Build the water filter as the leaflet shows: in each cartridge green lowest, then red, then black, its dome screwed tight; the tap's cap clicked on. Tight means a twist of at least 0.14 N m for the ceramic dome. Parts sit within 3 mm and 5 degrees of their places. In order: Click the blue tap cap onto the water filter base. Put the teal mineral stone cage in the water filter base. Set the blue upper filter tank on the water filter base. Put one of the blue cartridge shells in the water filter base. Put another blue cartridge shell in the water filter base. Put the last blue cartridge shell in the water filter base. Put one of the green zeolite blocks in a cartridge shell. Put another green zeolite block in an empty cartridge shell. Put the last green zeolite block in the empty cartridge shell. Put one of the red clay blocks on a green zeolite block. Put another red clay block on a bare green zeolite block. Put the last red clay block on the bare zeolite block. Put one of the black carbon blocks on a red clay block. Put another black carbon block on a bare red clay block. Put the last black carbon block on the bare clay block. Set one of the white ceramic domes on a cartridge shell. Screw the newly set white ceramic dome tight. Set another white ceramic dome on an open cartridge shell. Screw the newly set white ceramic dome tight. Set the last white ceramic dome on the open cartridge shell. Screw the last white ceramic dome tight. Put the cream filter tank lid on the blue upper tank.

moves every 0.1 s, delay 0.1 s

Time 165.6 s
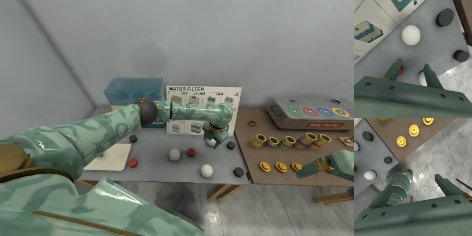C549 R607594272500600499592500461110e636538207 L543635329499600500563500422057e472569319 E524548

B476538499
B480532499
B486522499
B493511499
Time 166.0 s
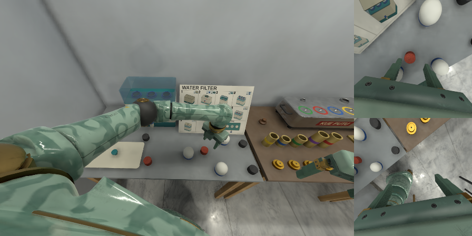C549 R607593272500600499592500461110e637538207 L544635329500600500563500422057e473569319 E524548

hold
hold
hold
hold
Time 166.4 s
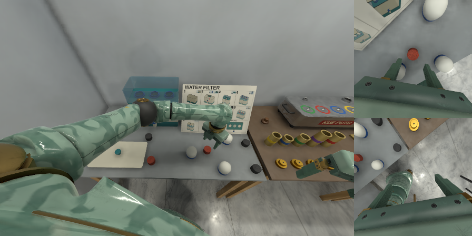C549 R607594272500600499592500461110e636538207 L543635329500600500563500422057e472569319 E524548

L498508500
L499517500
L499523500
L499524500500500499500
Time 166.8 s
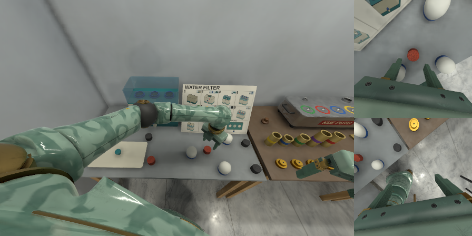C549 R607594272500600499592500461110e636538207 L543639329500600500563500422057e473571318 E524548

L500525500
L500525499
L500521500
L500516500
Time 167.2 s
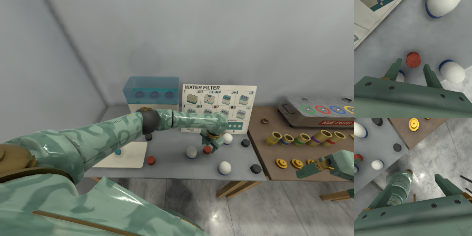C549 R607594272500600499592500461110e637538207 L543648329500600500563500422057e474576315 E524548

L500509500
hold
hold
hold
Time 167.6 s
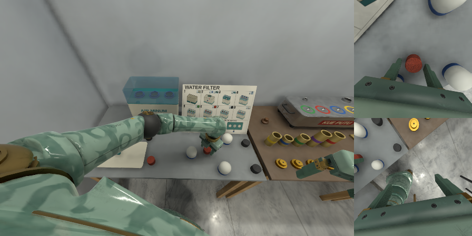C549 R607594272500600499592500461110e636538207 L543654329500600500563500422057e475578313 E524548

L500499500500500500460
L500499500500500500460
L500499500500500500460
L500499500500500500490
L499491500500500500490
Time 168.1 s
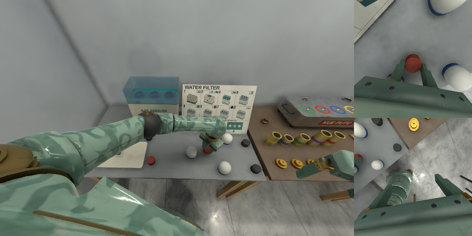C549 R607594272500600499592500461110e636538207 L543654329500600500563500422040e475578313 E524548

L499478499500500500490
L496463502
L491451506
L484444512
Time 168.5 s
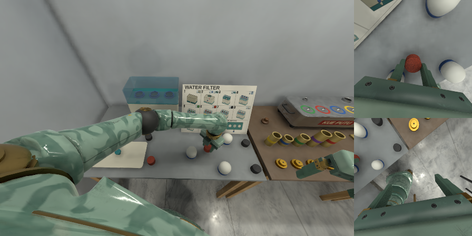C549 R607594272500600499592500461110e636538207 L542645329501600500563500422040e473574316 E524548

L478442518
L472445522
L468448525
L467451527
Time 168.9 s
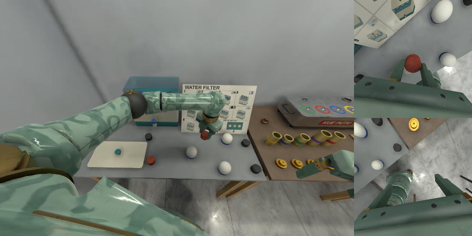C549 R607594272500600499592500461110e636538207 L534623336501600500563500422040e462563325 E524548

L466452528
L465452528
L464452529
L464452529
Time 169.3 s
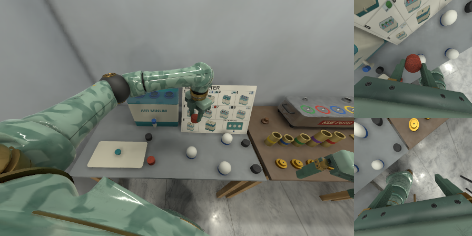C549 R607594272500600499592500461110e636538206 L520603347501600500563499422040e450551329 E524548

L465452529
L464453530
L462456531
L460463532
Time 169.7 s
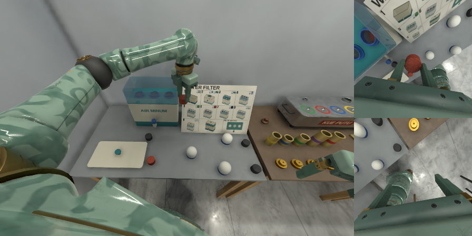C549 R607594272500600499592500461110e636538207 L505583359501600500563499422040e439539330 E524548

L456470535501500500500
L454482538
L451496540
L453511539
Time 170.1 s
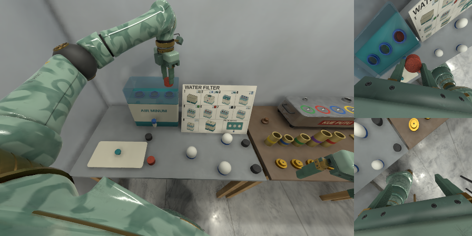C549 R607594272500600499592500461110e636538207 L487571373501600500563499422040e432533329 E524548

L456524537
L463536531
L473545523
L484545513
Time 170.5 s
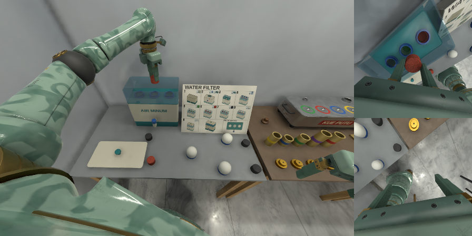C549 R607594272500600499592500461110e637538206 L469579388501600499563499422040e429538329 E524548

L493538505
L499525501
L501511500
hold
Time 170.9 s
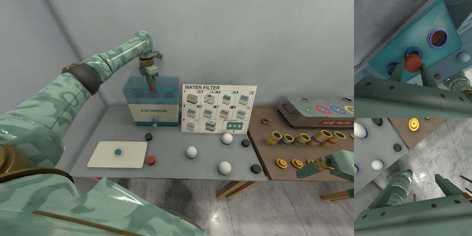C549 R607594272500600499592500461110e637538206 L464595391500600500563499422040e429546328 E524548

hold
L500500499
hold
L500502499
L502505499
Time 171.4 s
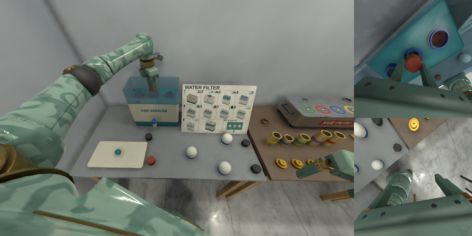C549 R607594272500600499592500461110e637538207 L464596391500600500563500422040e429546328 E524548

L502509500
L501511500
L500512500
L500511499
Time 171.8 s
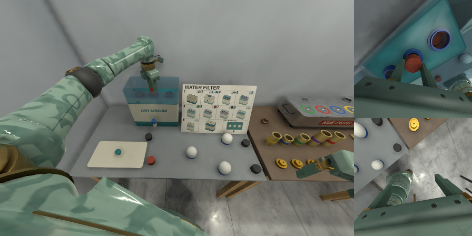C549 R607594272500600499592500461110e636538207 L465599392500600500563500422040e430548328 E524548

L500508499
hold
hold
L500499500
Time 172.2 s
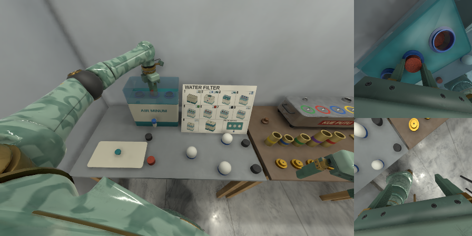C549 R607594272500600499592500461110e636538207 L465603391500600500563500422040e430549328 E524548

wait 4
L500499499
hold
L500500499
hold
hold
L500499499500500500517
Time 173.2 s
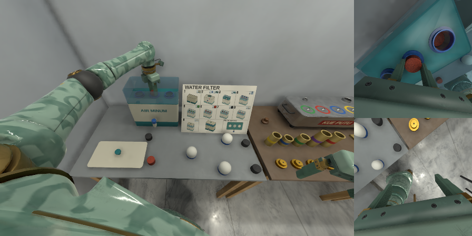C549 R607594272500600499592500461110e636538207 L465603391500600500563500422040e430550328 E524548

hold
hold
hold
L500497500
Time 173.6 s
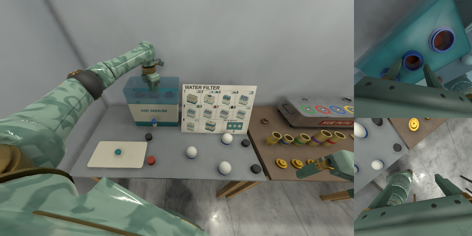C549 R607594272500600499592500461110e636538207 L465603391500600500563500422057e430550328 E524548

L500485500
L500469499500502500500
L499453495500503500500
L499445488500504500500
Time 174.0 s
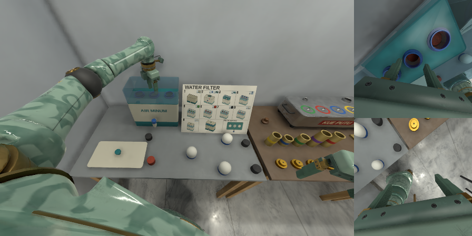C549 R607594272500600499592500461110e636538206 L465597391500600500562500422057e430547328 E524548

L499449472500505500500
L499462455500506500500
L498485443500507500500
L497508438499507500500
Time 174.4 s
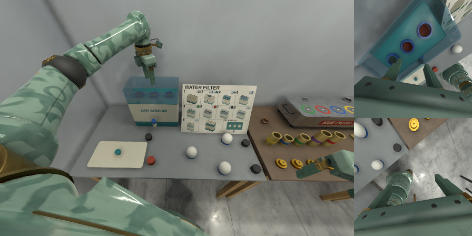C549 R607594272500600499592500461110e636538206 L465577381501600501557501418057e420538326 E524548

L498527440498507500500
L499537444498507500500
L499544448498507500500
L499548452499507500500
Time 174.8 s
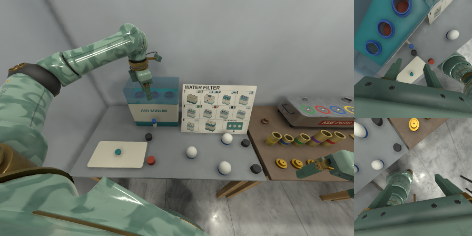C549 R607594272500600499592500461110e637538207 L465585357500600501548501412057e405542318 E524548

L499551455499508500500
L499551456499508500500
L499551456499507500500
L499551457499506500500
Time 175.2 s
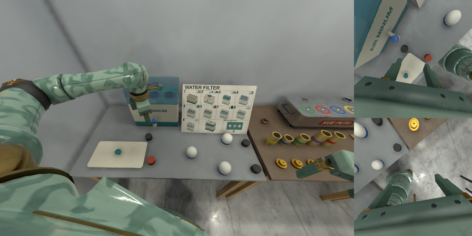C549 R607594272500600499592500461110e637538207 L465605338500600501538500408057e398550312 E524548

L500551458500506500500
L500552460500506500500
L500551464500506500500
L499549471500505499500
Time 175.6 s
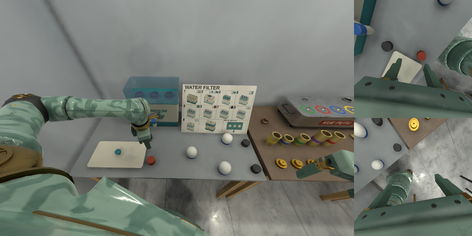C549 R607594272500600499592500461110e637538207 L465627321500600500530500405057e396559308 E524548

L499541481500504499500
L499531491
L500517498
L500506499
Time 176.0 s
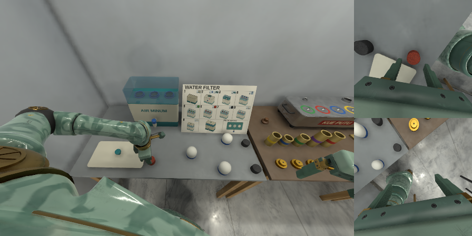C549 R607594272500600499592500461110e637538207 L465645312500600500524500403057e397567305 E524548

hold
hold
L501507500
L502514501
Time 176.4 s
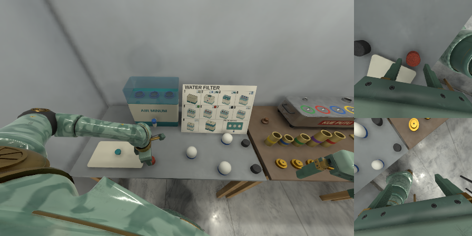C549 R607594272500600499592500461110e637538207 L465646312501600500524500403057e397568304 E524548

L501517500
L500514500
L500508500
hold
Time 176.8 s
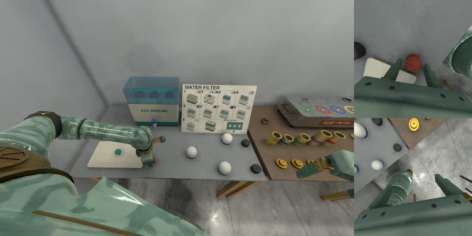C549 R607594272500600499592500461110e636538207 L466653312500600500524500403057e399571304 E524548

hold
hold
L500499500500500500460
L500500500500500500460
L500500500500500500460
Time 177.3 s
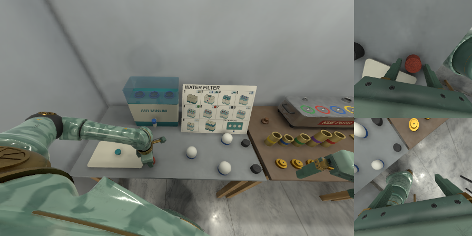C549 R607594272500600499592500461110e637538207 L466653312500600500524500403053e399571304 E524548

L500500499500500500490
L499493501500500500490
L498481505500500500490
L495466513500499500500
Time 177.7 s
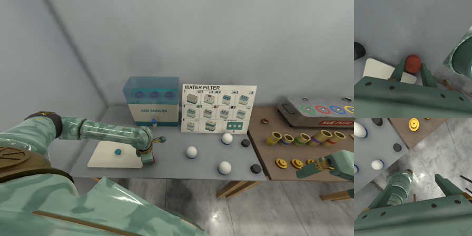C549 R607594272500600499592500461110e637538207 L466651312501600500524500403040e399571304 E524548

L493456520500497500500
L491450527500495500500
L490448531500494501500
L489448533500493501500
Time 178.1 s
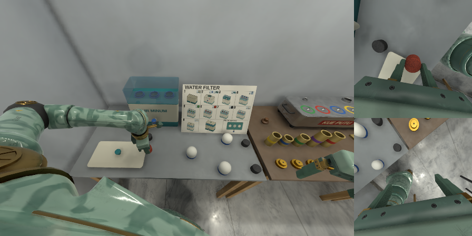C549 R607594272500600499592500461110e637538207 L462633322501600500529500404040e394561305 E524548

L488448534500493500500
L488448533500493500500
L489448533500493500500
L489449533500492500500
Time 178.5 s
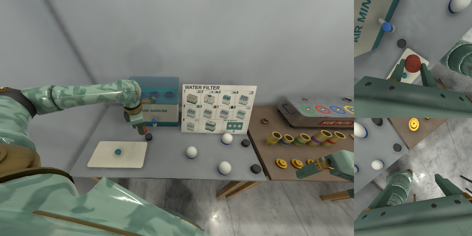C549 R607594272500600499592500461110e637538207 L457611335500600500539500408040e391551306 E524548

L489449533500492500500
L489448534500492501500
L489450534500492501500
L488452538500492500500
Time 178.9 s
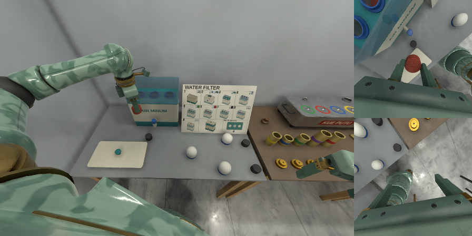C549 R607594272500600499592500461110e637538207 L453590350500600500549500413040e393544309 E524548

L488456542500492500500
L488466547500492500500
L489479553501493501500
L490497557501493501500
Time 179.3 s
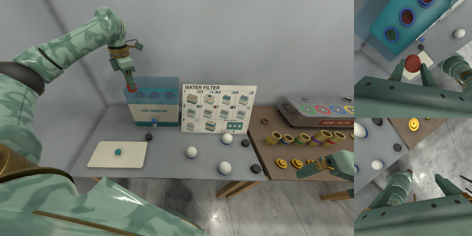C549 R607594272500600499592500461110e637538207 L447573368501600499559498419040e400538315 E524548

L493516556501493500500
L494534546502493500500
L496545532502494501500
L497546518502495501500
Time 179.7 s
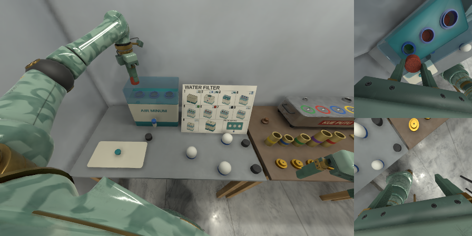C549 R607594272500600499592500461110e636538206 L444581388501600499567498425040e414540323 E524548

L499538507501497501500
L499526502501498501500
hold
L500503499
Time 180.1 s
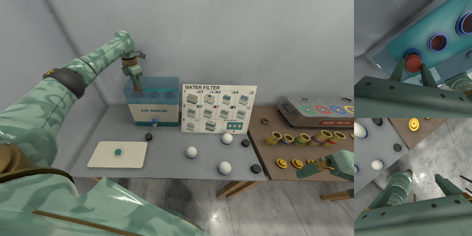C549 R607594272500600499592500461110e637538206 L443595392500600500570500428040e418547325 E524548

hold
hold
L499504500
L498509499500500499500
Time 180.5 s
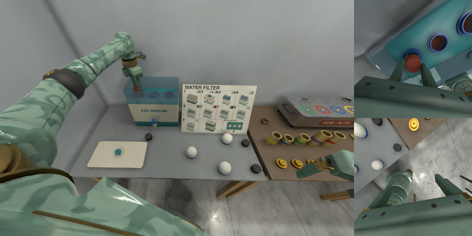C549 R607594272500600499592500461110e637538207 L443595392500600500570500428040e418547324 E524548

L499512499
L499512499
L500512500
L500511500
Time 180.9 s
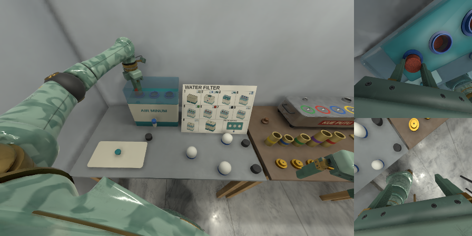C549 R607594272500600499592500461110e637538207 L443600391501600500570499428040e417549324 E524548

hold
L500501499
hold
hold
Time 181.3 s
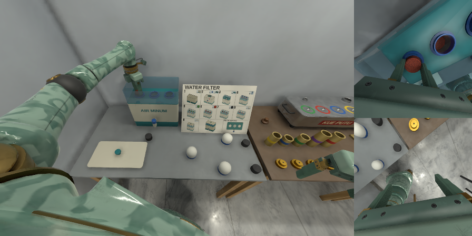C549 R607594272500600499592500461110e637538207 L443603391501600500570500428040e417551324 E524548

L500500500500500500517
L500499500
hold
hold
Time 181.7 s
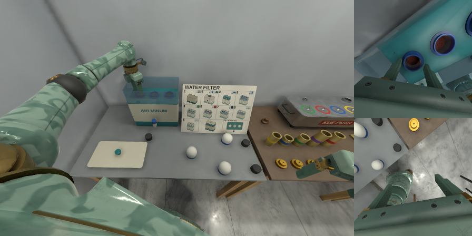C549 R607594272500600499592500461110e637538207 L443603392501600500570500428057e418551324 E524548

L499497500
L499484500
L500469498
L502453494500499500500
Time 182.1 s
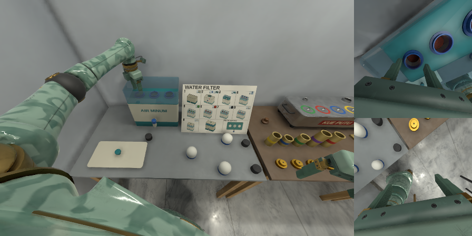C549 R607594272500600499592500461110e637538206 L443598392501600500570499428057e417550324 E524548

L503444487500498500500
L507449472500497500500
L511462456500497500500
L514484444499497501500
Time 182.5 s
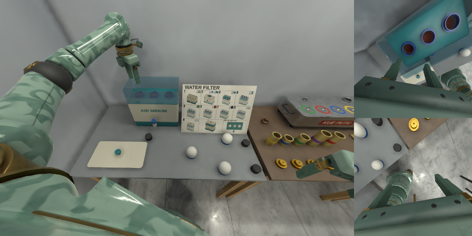C549 R607594272500600499592500461110e636538206 L446578384501600501572500430057e412541323 E524548

L515505439498497500500
L515526442498497500500
L514540449498497500500
L511552461499497500500
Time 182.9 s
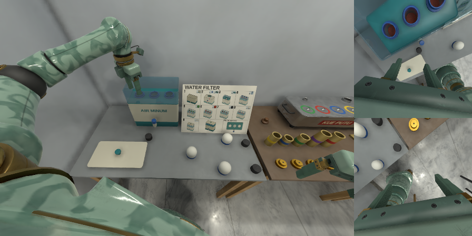C549 R607594272500600499592500461110e637538207 L452582361500600501575501433057e399540315 E524548

L508560471499496499500
L505564481499496499500
L503565489499497499500
L502566494499497499500
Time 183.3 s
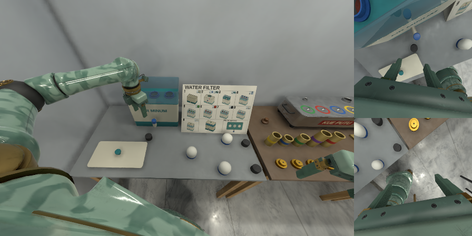C549 R607594272500600499592500461110e637538207 L455607350500600500578500438057e395548310 E524548

L501566497500497500500
L500564499
L500559499501498500500
L500547500
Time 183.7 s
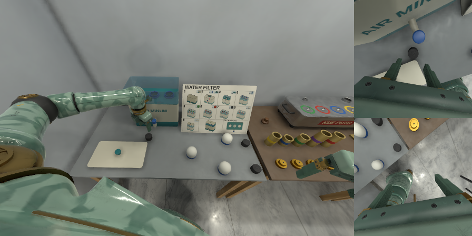C549 R607594272500600499592500461110e637538207 L456634349500600500580500440057e398559309 E524548

L500535500
L500518500
hold
hold
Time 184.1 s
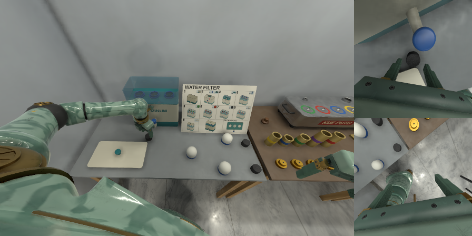C549 R607594272500600499592500461110e637538206 L456646349500600500581500441057e401566309 E524548

hold
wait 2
L500508500
L500516500e505505502
L501519500
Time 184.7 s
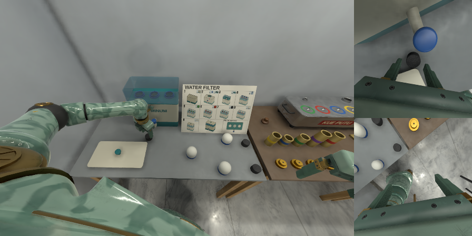C549 R607594272500600499592500461110e636538207 L456648349500600500581500441057e401566309 E524548

L501515500
L500509499
hold
hold
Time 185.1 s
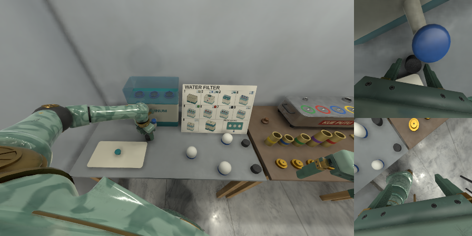C549 R607593272500600499592500461110e636538207 L456654349500600500581500441057e403568309 E524548

hold
L500499500500500500460
L500499500500500500460
L500500500500500500460
L500500499500500500490
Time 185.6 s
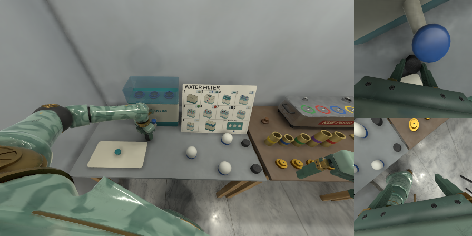C549 R607593272500600499592500461110e637538207 L456653349500600500581500441040e403568309 E524548

L500492499500500500490
L499479499500500500490
L499463500
L500449500
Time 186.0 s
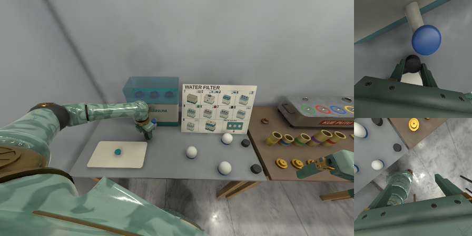C549 R607593272500600499592500461110e636538206 L456648349500600501581501441040e402566309 E524548

L500441500
L499436500
L499435502
L498436504499500500500
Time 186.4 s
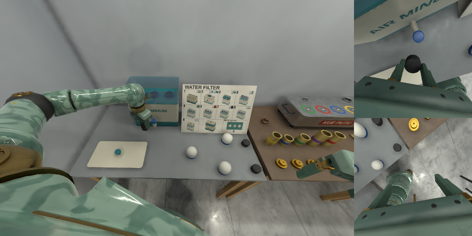C549 R607593272500600499592500461110e636538207 L456624349500600501581501441040e397556309 E524548

L498436507
L497436510
L496437513
L495437517
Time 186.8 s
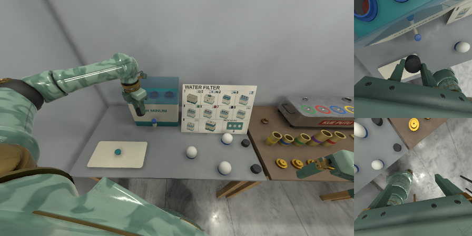C549 R607593272500600499592500461110e637538207 L455597352500600500581500441040e395547310 E524548

L494441524
L491446531
L489459541
L486478551
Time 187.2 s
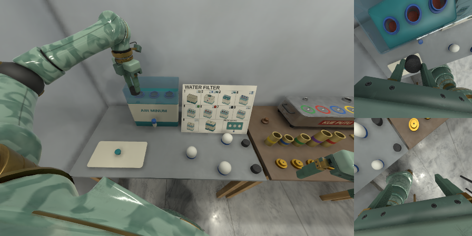C549 R607593272500600499592500461110e636538207 L451574364500600500581499441040e399538315 E524548

L485502555
L485523554
L488538544
L491548531
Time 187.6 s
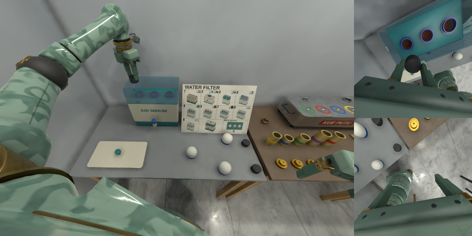C549 R607593272500600499592500461110e636538206 L445576385501600498581499441040e412538322 E524548

L494547517
L497539507
L499525502
L500512500
